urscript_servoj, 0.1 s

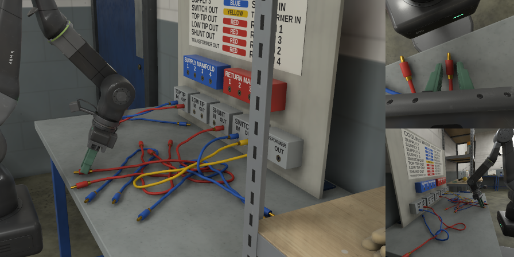R joints -3 26 112 9 66 -166, 310 -20 23, -41 12 -91, 29 96 0, 25. Torso joints 366. Base. Camera 60 -1128 498, 44 84 -31, 89 -46 1
servoj([-0.0506, 0.4524, 1.9619, 0.1587, 1.1475, -2.8979])
rq_move(196)
set_torso([0.366])
set_base([0.000, 0.000, 0.0000])

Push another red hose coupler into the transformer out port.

servoj([-0.0541, 0.4655, 1.9708, 0.1622, 1.1243, -2.8987])
set_base([0.000, 0.000, 0.0003])
